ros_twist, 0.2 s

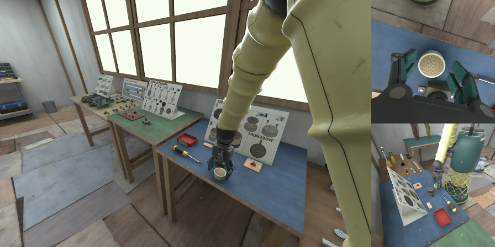R 651 -140 35, 0 1 -100, 60 80 0, 78. Base. Camera 141 3 552, 89 4 -46, 5 -100 0

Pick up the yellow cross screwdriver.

twist: {linear: {x: 0.015, y: 0.019, z: 0.044}, angular: {x: 0.00, y: -0.01, z: -0.13}}
gripper: {position: 0.078}
cmd_vel: {linear: {x: 0.000, y: 0.000}, angular: {z: 0.00}}
